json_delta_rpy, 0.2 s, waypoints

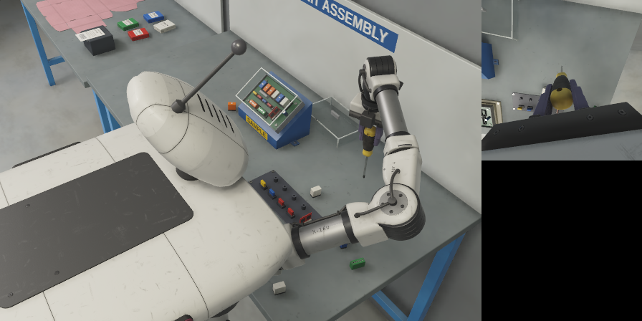R 741 99 220, 12 3 -99, 36 -93 1, 31. Base. Camera -74 -536 1044, 39 62 -68, 84 -55 -1

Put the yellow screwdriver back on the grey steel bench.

{"arm": {"position": {"x": 69.8, "y": -17.2, "z": -17.7}, "rotation": {"roll": 3.3, "pitch": -8.2, "yaw": -42.1}, "grip": 0.20}, "base": {"forward": -0.9, "left": 0.4, "turn_left": 0.0}}
